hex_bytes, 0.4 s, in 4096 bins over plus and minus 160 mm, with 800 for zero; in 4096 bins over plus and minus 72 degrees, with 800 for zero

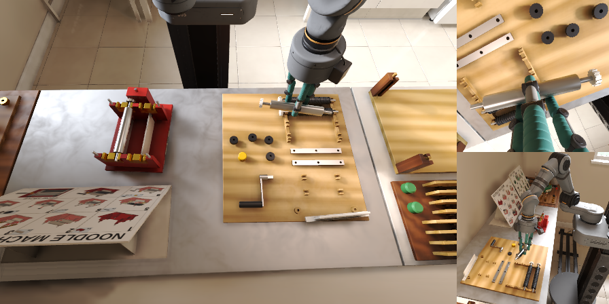R 198 493 344, 10 100 -1, -95 9 -29, 37. Base. Camera 632, 2 93 38, 100 -2 0

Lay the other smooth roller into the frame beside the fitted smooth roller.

761BDC63388E81795BC49800800800
